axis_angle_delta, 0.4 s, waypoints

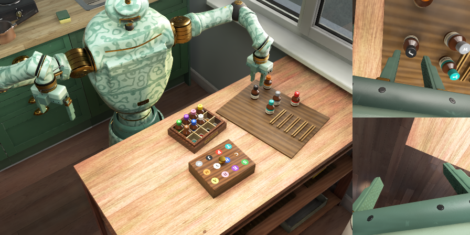R 362 -392 329, -1 1 -100, 74 67 0, 110. L 380 489 114, -1 0 -100, 96 28 -1, 39. Base. Camera 1412 -433 1237, -64 31 -71, 47 88 -4

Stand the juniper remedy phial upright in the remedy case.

right position: 0.0 0.0 0.0
left position: 0.0 -0.1 -3.0
base: 0.0 0.0 0.0
